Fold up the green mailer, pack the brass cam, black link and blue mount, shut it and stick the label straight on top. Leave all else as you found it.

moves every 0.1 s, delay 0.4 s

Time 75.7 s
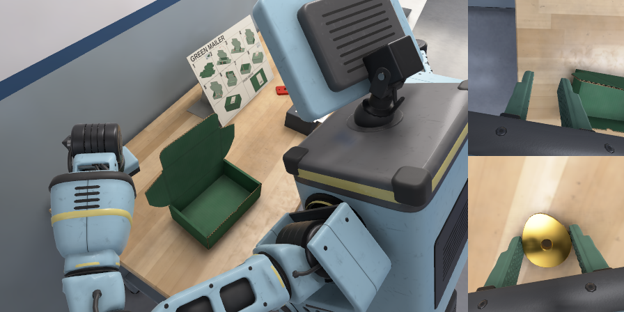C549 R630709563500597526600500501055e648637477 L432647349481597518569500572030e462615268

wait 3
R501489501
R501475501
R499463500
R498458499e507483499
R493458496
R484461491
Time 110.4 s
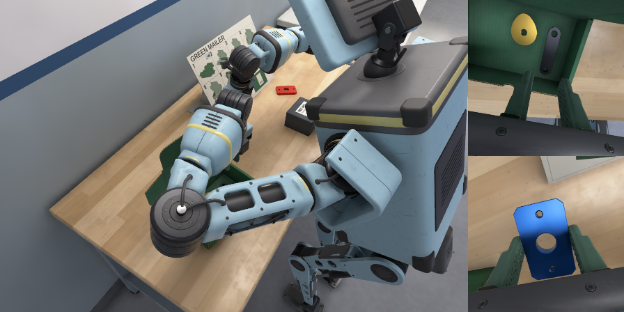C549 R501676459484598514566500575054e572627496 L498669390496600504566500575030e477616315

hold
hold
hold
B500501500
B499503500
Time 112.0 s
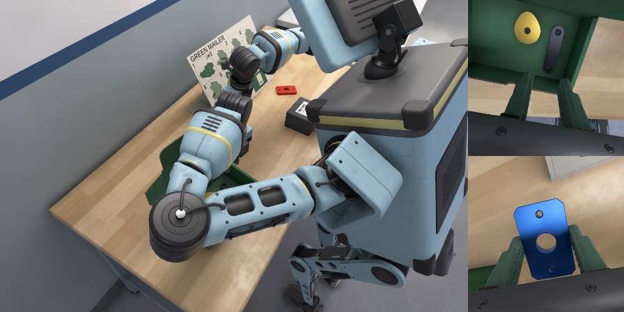C549 R501676456484598513566500575054e571627493 L498669387496600504566500575030e476617312

R500500500 B496507499
B496508499
B495508500
B495508500
B495509500
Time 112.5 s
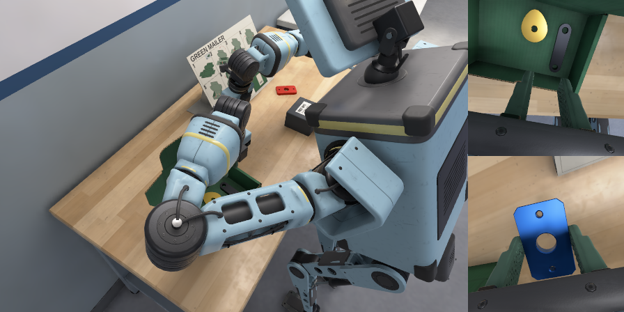C549 R500676452484598514566500575054e570627489 L497669382496600504566500575030e475617308

B495510500
B495509500
B495509500
B495509500
B495509500
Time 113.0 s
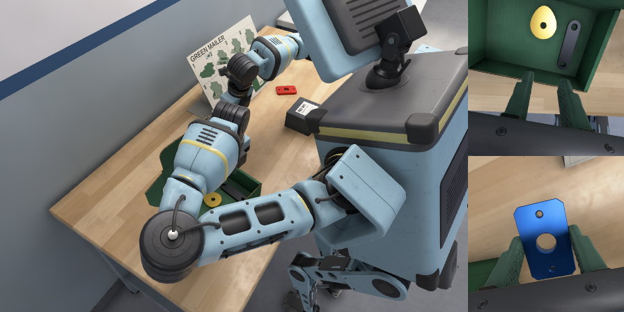C549 R499676447484598513566500575054e569627484 L496669377496600504566500575030e474617302

B495508500
B495508500
B496508499
B496507499
B496507500
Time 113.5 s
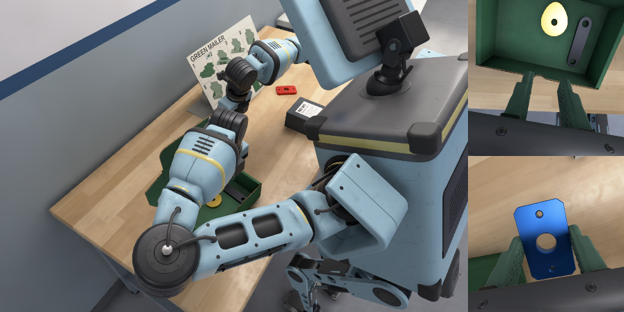C549 R497676441484598514566500575054e568627478 L494669372496600504566500575030e473617297

B497506500
B497505500
B497504500
B498504500
B499503500
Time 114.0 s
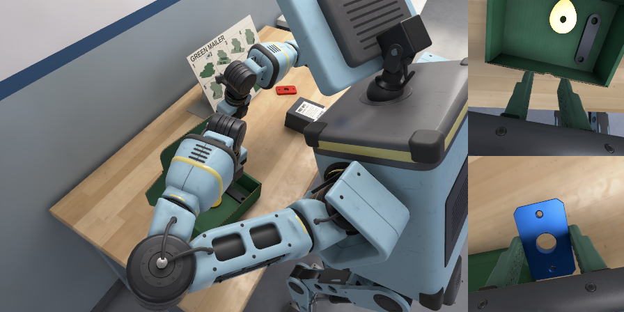C549 R497676437484598514566500575054e567627474 L493669367496600504567500575030e472617293

B499502500
hold
hold
hold
B500501500
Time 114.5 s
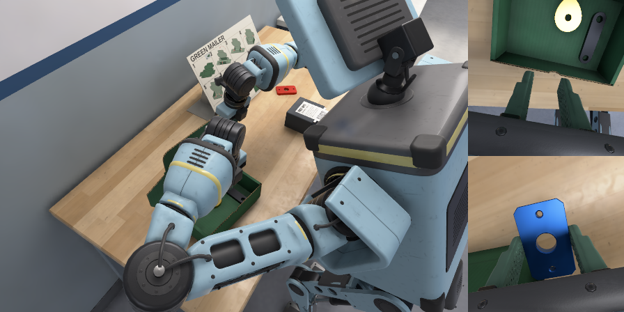C549 R496676435484598514566500575054e567627472 L493669365496600504567500575030e471617291

hold
B499501500
B499502500
B499502500
B499502500
B498502500
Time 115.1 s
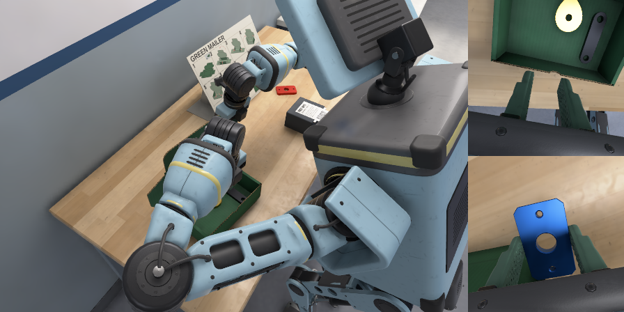C549 R496676435484598514566500575054e567627471 L493669365496600504567500575030e471617290

B498503500
B498503500
B498503500
B498503500
B499504500
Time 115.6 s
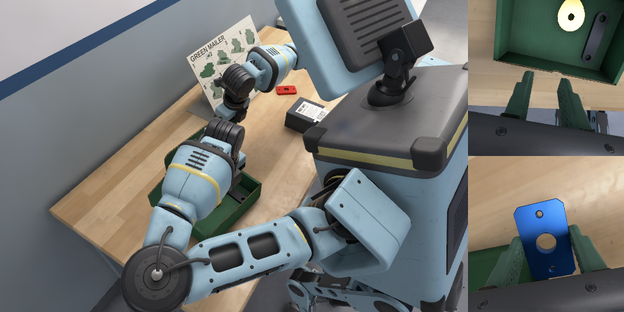C549 R496676434484598514566500575054e567627470 L493669364496600504567500575030e471617289

B498504500
B498504500
B498504500
B498504500
B497504500
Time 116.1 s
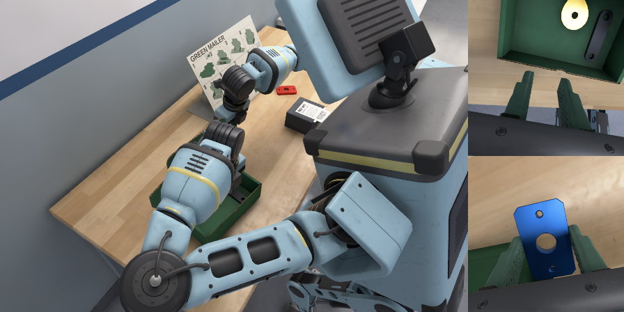C549 R495676432484598514566500575054e566627468 L492669362496600504567500575030e471617287

B497505500
B497505500
B498505500
B498504500
B497504499
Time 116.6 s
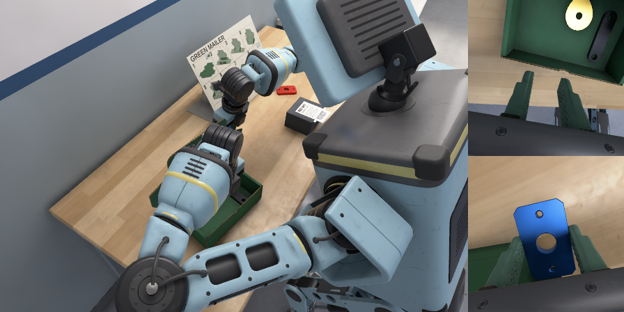C549 R495676429484598514566500575054e566627465 L492669359496600504567500575030e470617284

B497505499
B497505500
B498505501
B498504500
B498504500
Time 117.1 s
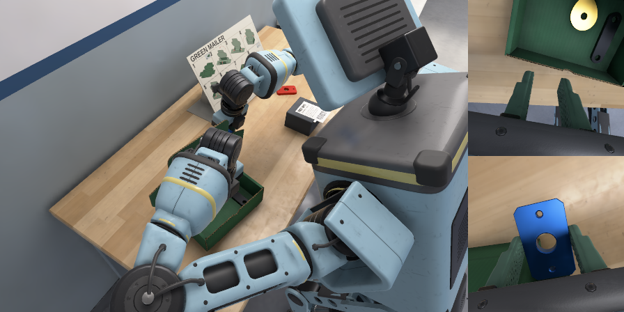C549 R494676426484598514566500575054e565627462 L491669357496600504567500574030e469617281

B497504500
B497504500
B498504500
B498504500
B498504500
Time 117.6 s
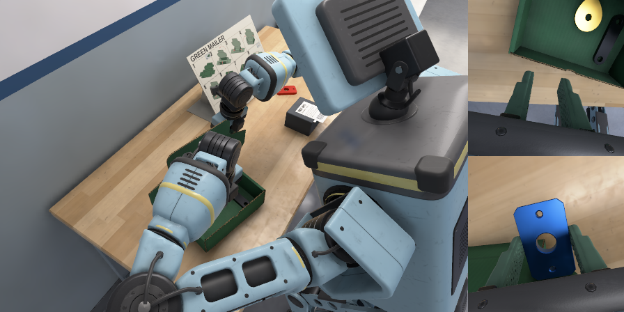C549 R494676424484598514566500575054e564627459 L490669354496600504567500575030e469617278

B498504500
B498503500
B498503499
B499503500
B499503500
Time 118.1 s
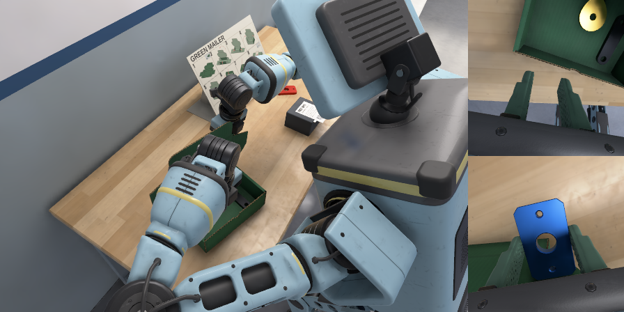C549 R493676421484598514566500575054e564627457 L490669351496600504567500575030e468617276

hold
B499502500
hold
B499501500
hold
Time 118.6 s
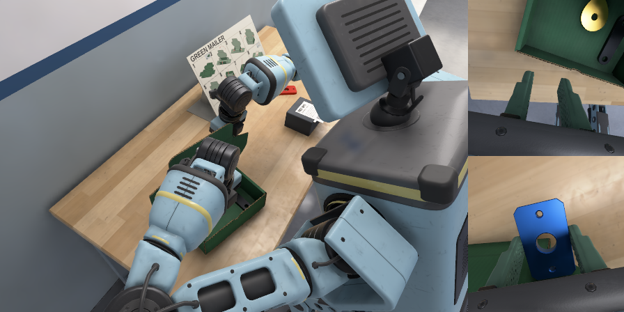C549 R493676419484598514566500575054e564627455 L489669349496600504567500574030e468617274

B499501500
hold
hold
hold
hold
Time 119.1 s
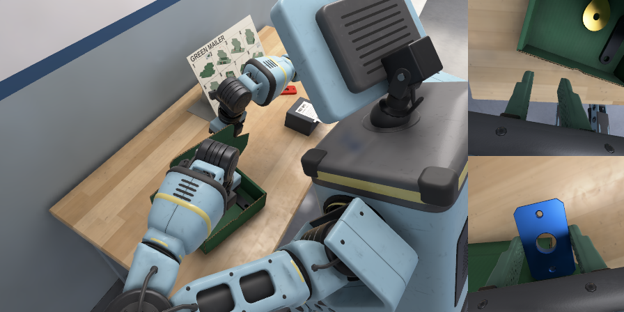C549 R493676418484598514566500575054e563627455 L489669349496600504567500574030e468617274

B500501500
B499502500
hold
B499502500
B498503500
B498503500
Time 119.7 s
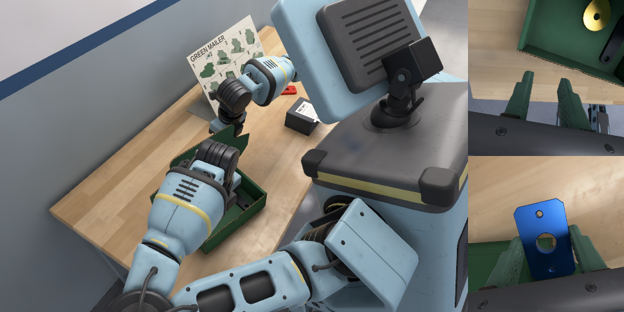C549 R492676418484598514566500575054e563627454 L489669348496600504567500574030e467617273

B499503500
B499503500
B498503500
B498503500
B498504499
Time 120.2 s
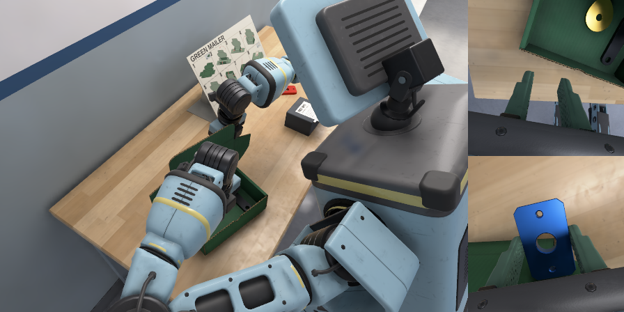C549 R492676416484598514566500575054e563627453 L489669346496600504567500575030e467617272

B497504499
B497504500
B498505500
B498505500
B497504500
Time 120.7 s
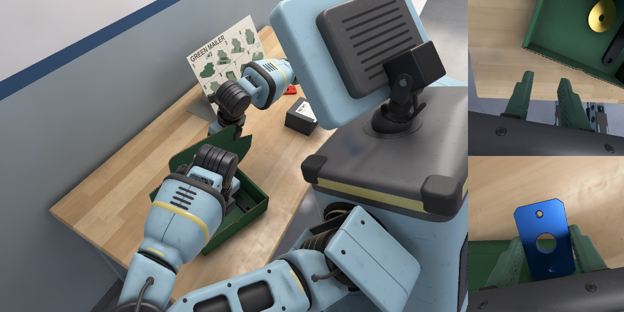C549 R492676414484598514566500575054e563627450 L488669344496600504567500574030e467617270

B497504500
B498505500
B498505500
B497505500
B497505500
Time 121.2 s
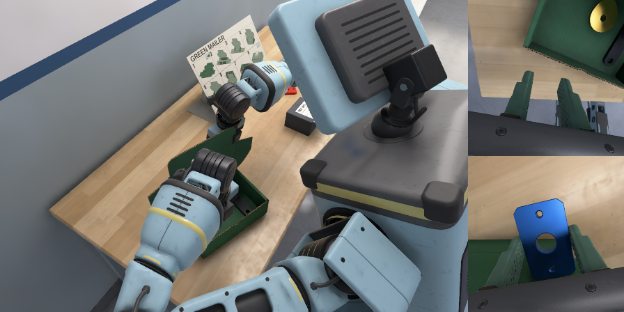C549 R491676411484598513566501575054e562627448 L488669341496600504567500574030e466617267

B497504500
B498504500
B498504500
B498504500
B498504500
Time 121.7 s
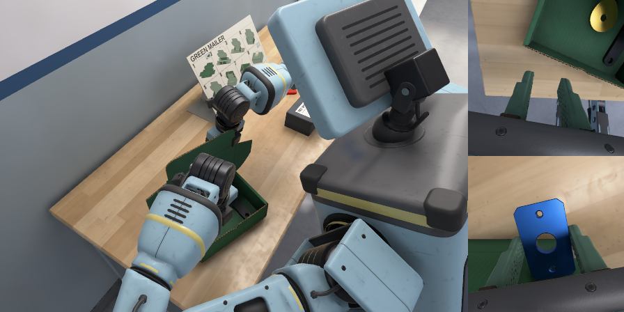C549 R491676408484598513566501575054e562627445 L487669338496600504567500574030e465617264

B498504500
B498504500
B498503500
B498503500
B498503500
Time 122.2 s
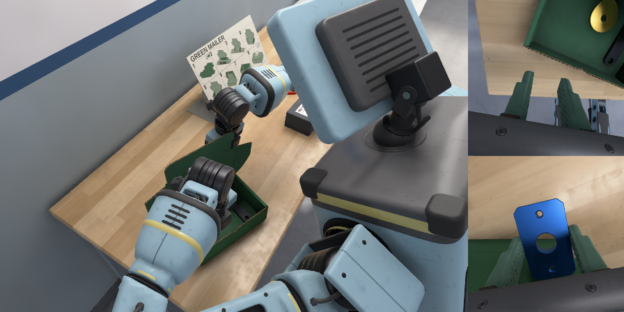C549 R490676406484598513566501575054e561627442 L486669336496600504567500574030e465617261

B498503500
hold
B499502500
hold
B500501500
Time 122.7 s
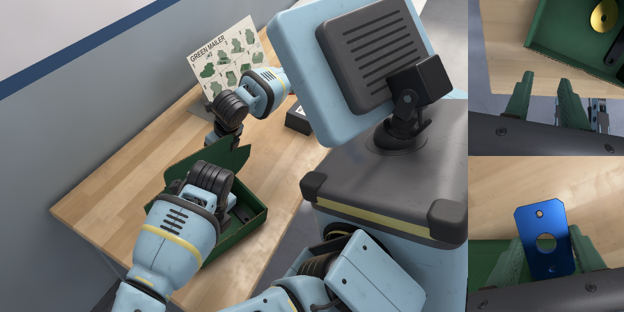C549 R490675404484598513566501575054e561627440 L486669334496600504567500574030e464617259

hold
B499501500
hold
hold
B499502500
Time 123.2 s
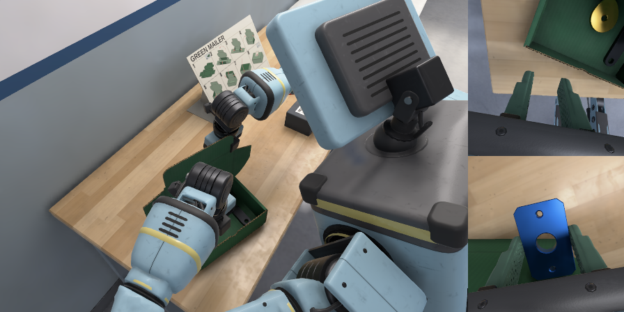C549 R489675403484598513566501575054e561627440 L486669334496600504567500574030e464617259

B498504500
B498505500
B497505500
B496506499
B496507499
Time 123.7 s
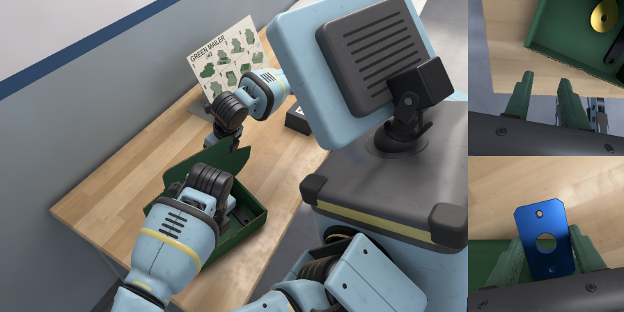C549 R489676403484598513566501575054e560627439 L486669333496600504567500574030e464617258

B496508500
B495509500
B495509500
B495509500
B495509500
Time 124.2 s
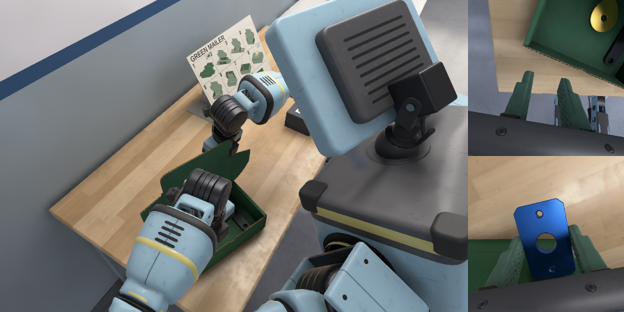C549 R489676398484598513566501575054e560627435 L485669329496600504567500574030e463617254

B495508500
B496507500
B497507500
B497506500
B497505500
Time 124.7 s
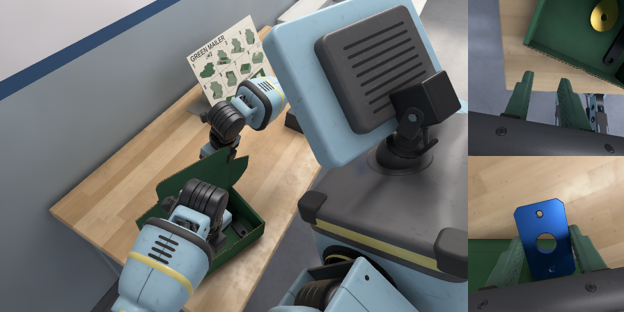C549 R487676393484598513566501575054e558627429 L484669323496600504567500574030e462617248

B498503500
B499502500
hold
B499501500
B499502500
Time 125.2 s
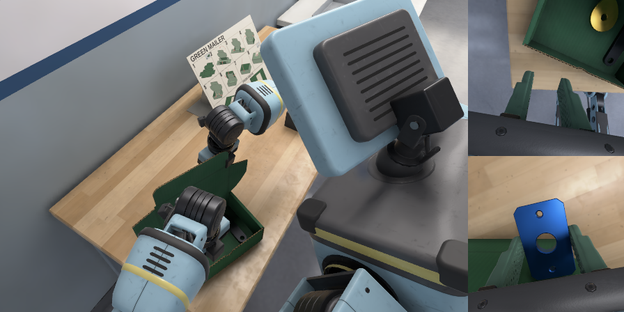C549 R486676389484598513566501575054e558627426 L483669320496600504567500574030e461617245

B498503500
B497504500
B497506499
B497507499
B496508500
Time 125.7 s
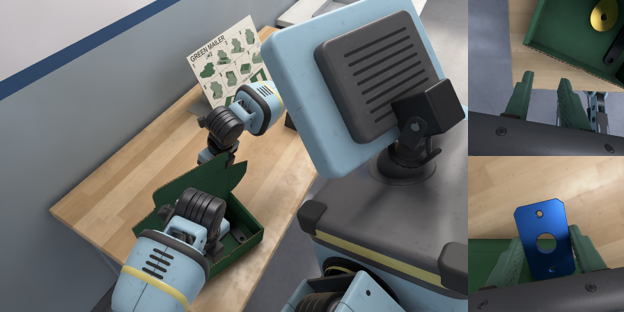C549 R486676389484598513566501575054e557627425 L483669319496600504567500574030e461617244

B495508500
B495508500
B495509500
B495509500
B495508500
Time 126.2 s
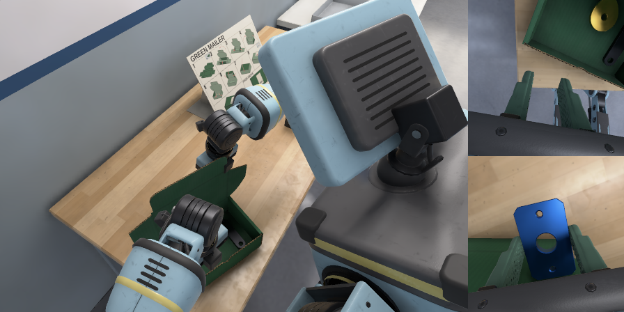C549 R485676384484598513567501575054e557627420 L482669314496600504567500574030e460617240

B496508500
B496507500
B497506500
B497505500
B498504500
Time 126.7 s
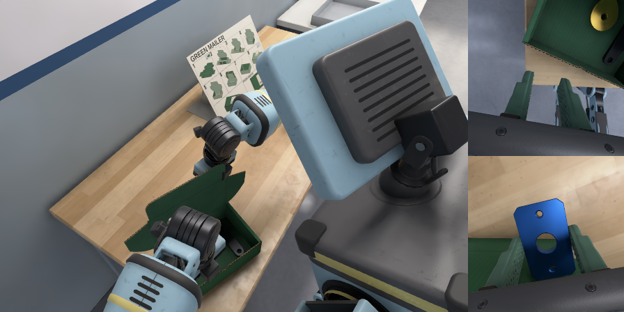C549 R484676379484598513567501575054e555627415 L481669309496600504567500574030e458617234

B498503500
hold
B499501500
B499502500
B498504499
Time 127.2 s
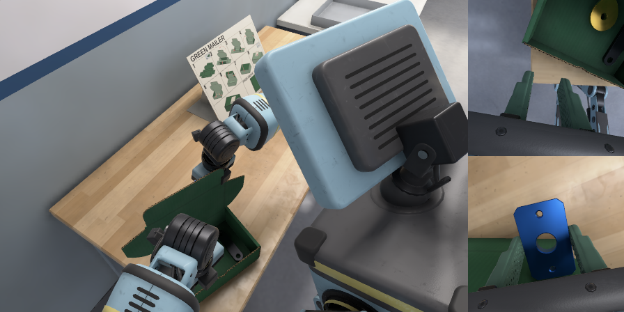C549 R484676376484598513567501575054e555627412 L480669306496600504567500574030e458617231

B497505499
B497507500
B496508500
B495508500
B495508500
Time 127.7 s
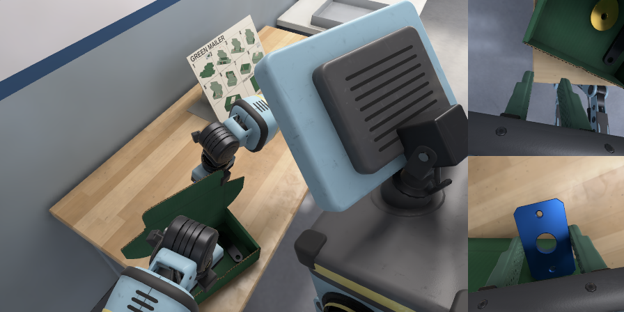C549 R483676375484598513567501575054e555627411 L480669305496600504567500574030e457617230

B496508500
B496507500
B497506500
B497505500
hold
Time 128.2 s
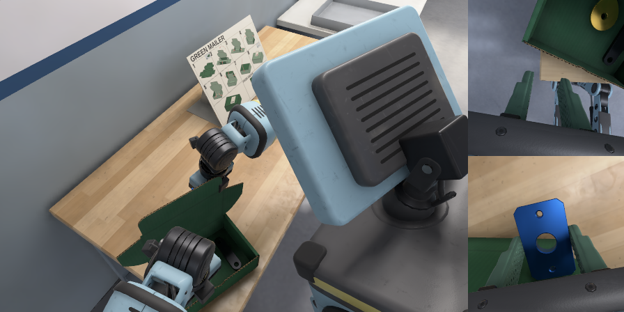C549 R482676369484598513567501574054e553627406 L478669299496600504567500574030e456617225

hold
hold
hold
hold
hold
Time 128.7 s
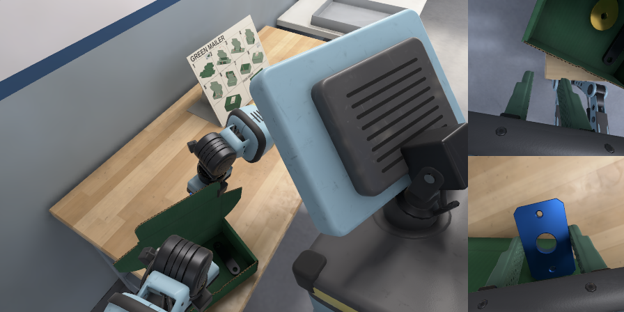C549 R482676367484598513567501574054e553627403 L478669297496600504567500574030e456617223

R499514498
R498526496
R499526497502501498500
R498508498
hold
hold
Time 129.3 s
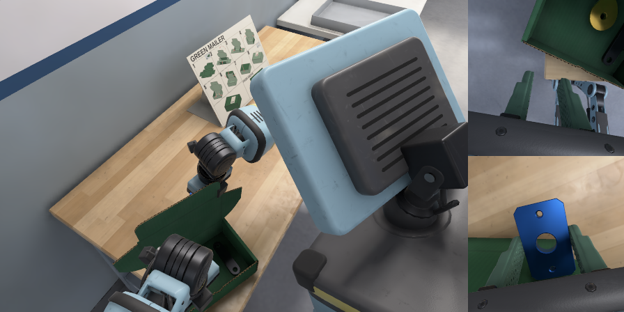C549 R482681367484598512567502575054e553631403 L478669298496600504567500574030e456617223

R499516501
R498532502
R498538502
R499536501e499516496
R499541501e500517497
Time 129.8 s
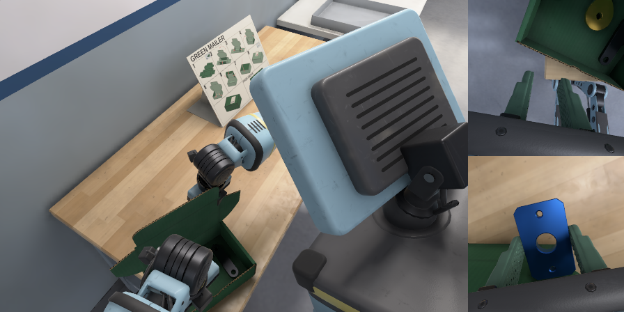C549 R481684366484598514567500574054e552633402 L478669297496600504567500574030e456617223

R498547502e502521499
R498549502e504523500
R495502500500500499500 L495502501
L494502500
R498491504500500501500
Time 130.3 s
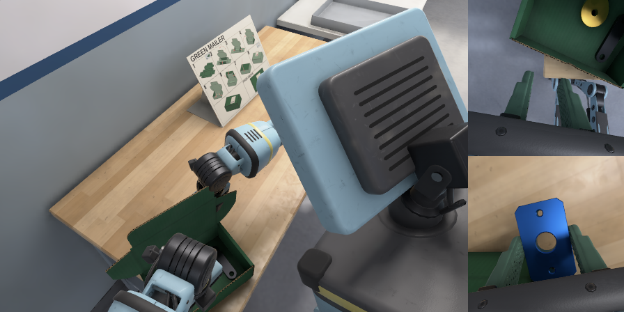C549 R481695367488599508568502573054e551639400 L479668297495600504567500574030e456617223

R499489504
hold
hold
hold
hold
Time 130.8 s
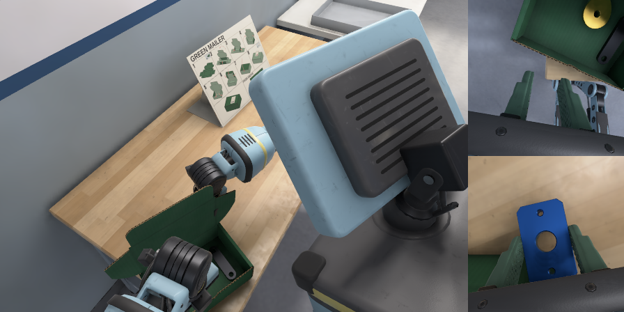C549 R479696366490599507568502573054e551639400 L478669297496600504567500574030e456617223

R500497500 L501500500500500500514
R503489502
R506479505 L500500500
R507475506e506485509
R508475507e507485509
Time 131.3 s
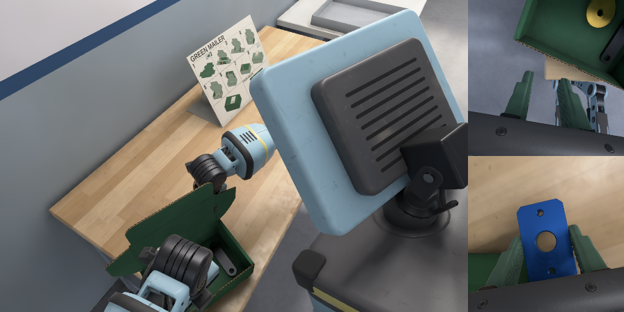C549 R479696366489599508568502573054e551639400 L478669297496600504567500574030e456617223

R512476510e511488513
R518478514e516490518
R526481519e524492524
R532481524e530492527
R537482526e534493528
